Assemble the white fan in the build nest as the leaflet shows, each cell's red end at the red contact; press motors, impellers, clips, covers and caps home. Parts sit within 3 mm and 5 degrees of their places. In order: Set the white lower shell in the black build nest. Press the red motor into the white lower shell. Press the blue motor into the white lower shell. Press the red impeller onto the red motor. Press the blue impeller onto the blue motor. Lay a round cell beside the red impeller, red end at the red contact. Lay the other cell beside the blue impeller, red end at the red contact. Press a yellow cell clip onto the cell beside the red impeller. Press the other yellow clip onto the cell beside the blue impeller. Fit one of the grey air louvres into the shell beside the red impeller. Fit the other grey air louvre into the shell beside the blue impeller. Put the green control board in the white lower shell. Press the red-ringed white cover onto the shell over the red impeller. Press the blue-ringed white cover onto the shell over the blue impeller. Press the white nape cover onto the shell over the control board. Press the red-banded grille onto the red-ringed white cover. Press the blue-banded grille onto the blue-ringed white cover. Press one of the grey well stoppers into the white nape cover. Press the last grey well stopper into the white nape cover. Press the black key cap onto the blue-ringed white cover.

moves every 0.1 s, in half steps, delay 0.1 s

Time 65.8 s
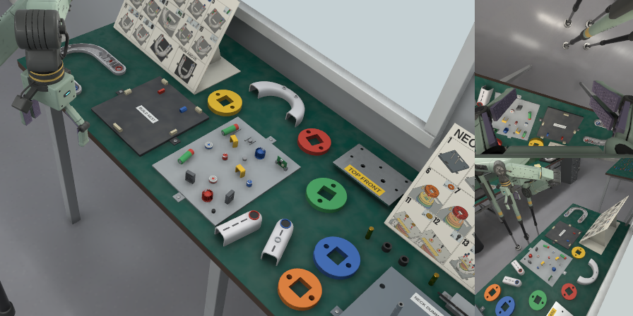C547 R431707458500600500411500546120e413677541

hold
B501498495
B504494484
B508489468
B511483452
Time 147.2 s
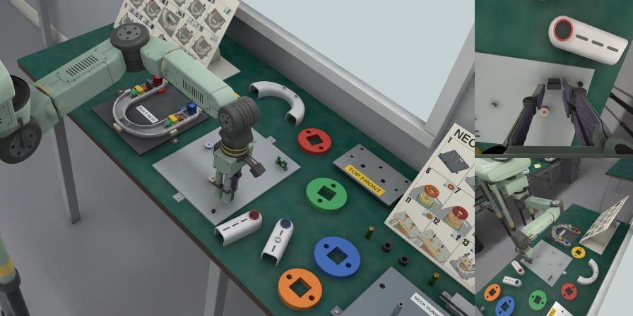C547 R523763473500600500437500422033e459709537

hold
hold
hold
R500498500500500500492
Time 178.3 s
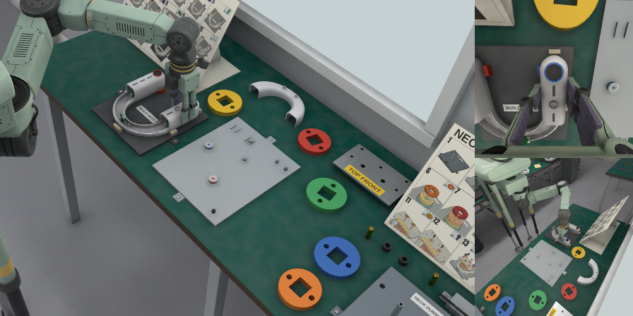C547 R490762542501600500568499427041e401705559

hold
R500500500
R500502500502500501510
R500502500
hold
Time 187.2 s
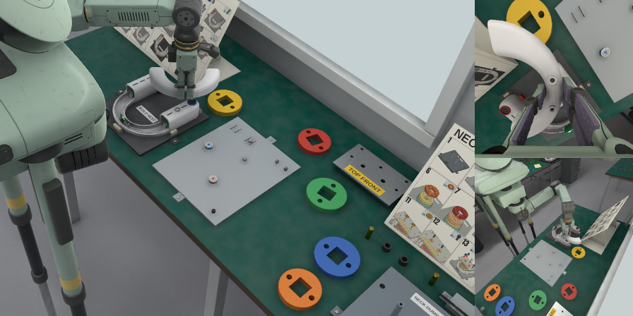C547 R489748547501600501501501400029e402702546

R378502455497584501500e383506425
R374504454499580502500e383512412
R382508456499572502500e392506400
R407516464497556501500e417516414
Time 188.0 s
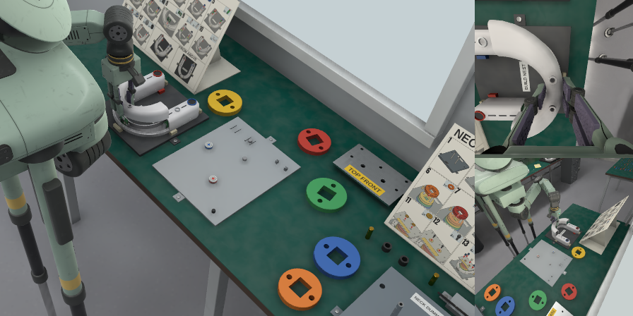C547 R452752533500600500427500432029e364705515

hold
hold
R500506500
R498512499
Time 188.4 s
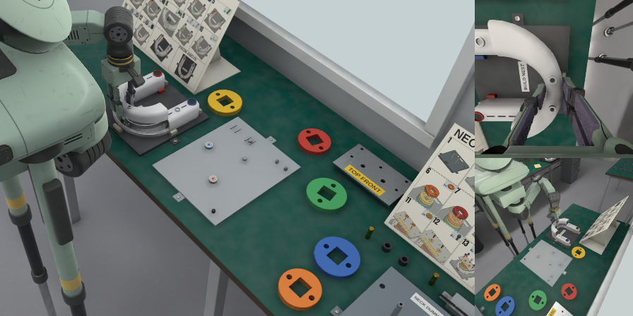C547 R452753533500600500427500432029e364703514

R498522499
R500528500
R502532501
R502532501
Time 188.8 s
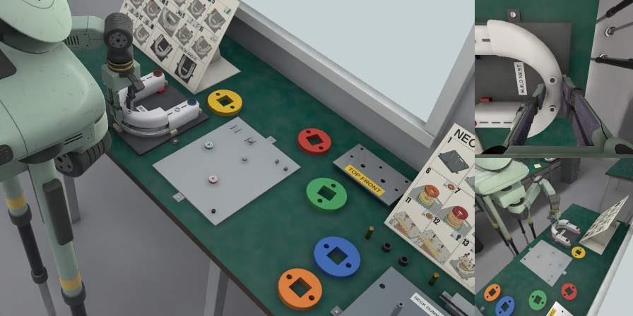C547 R452758533500600500427500432029e364705514

R500530500
R500526500
R500526500
R500526500
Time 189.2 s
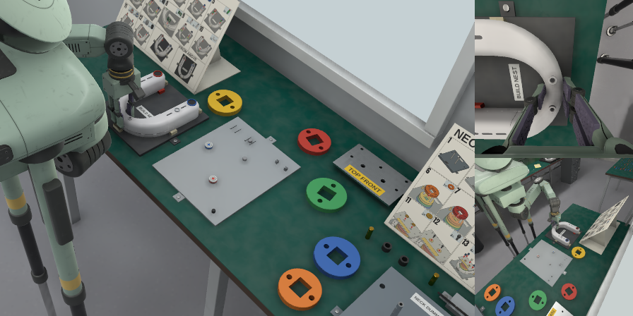C547 R452763533500600500427500432030e363708515

R500528500
hold
R502516501
R502506501
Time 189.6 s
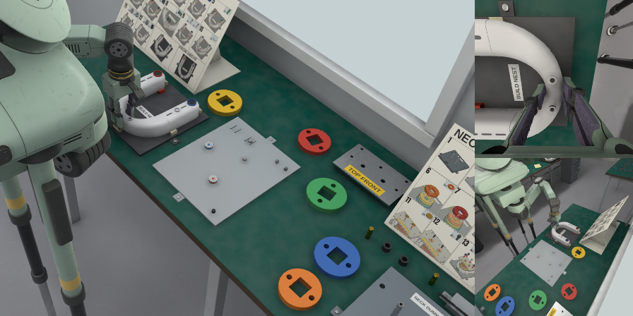C547 R452763533500600500427500432030e363708515

R502498501
R500492500
hold
hold
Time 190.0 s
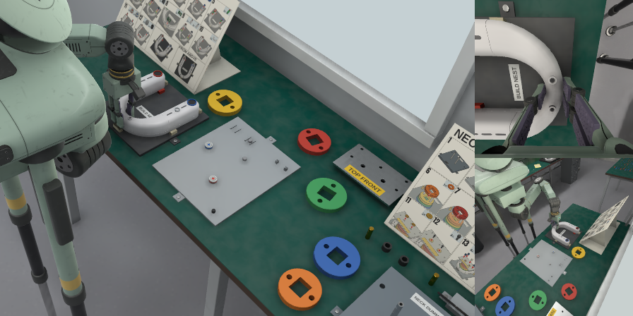C547 R452763533499600500427499432030e364708515

hold
hold
R502500501
R502502501501498498510
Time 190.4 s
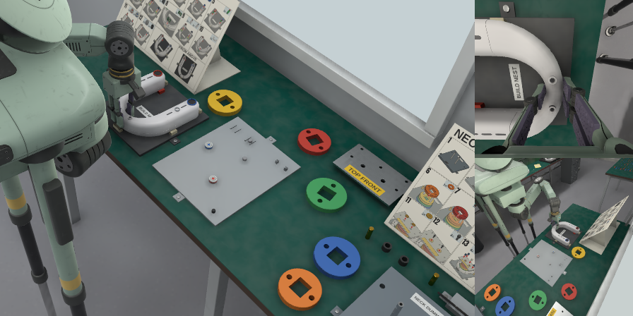C547 R452762533499600500427499432030e364707515

R500502500
hold
hold
hold
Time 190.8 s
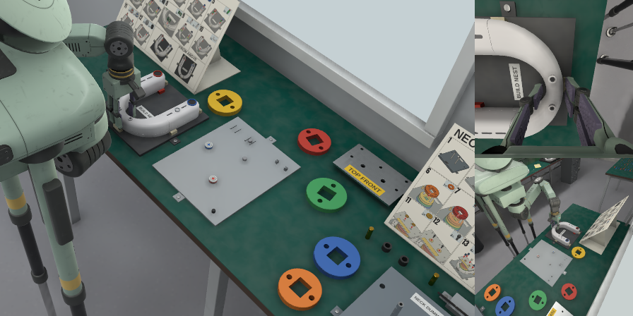C547 R452763533500600500428500431040e363708515

hold
R500476500
R505452498
R528438481
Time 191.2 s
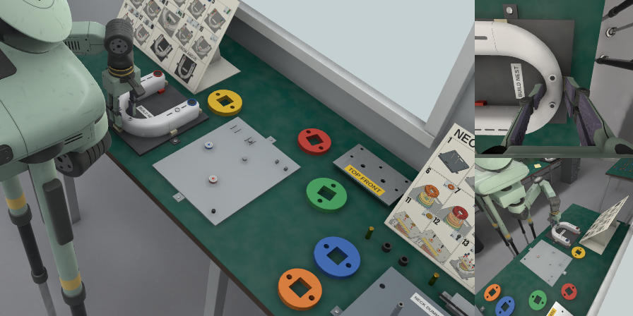C547 R452761533500600500428500431040e363707515

R558440458500500500497
R582460441e571432556
R599480428500502500497
R602496425e613462586
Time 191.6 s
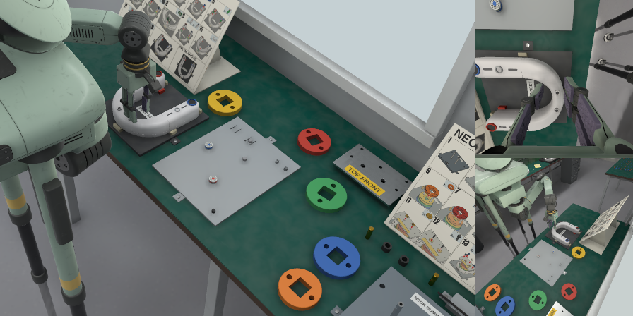C547 R462749525500600501428500431037e372696522

R605500424e632482593
R605500424e646496590
R605500424e658498575
R604504425e665510561
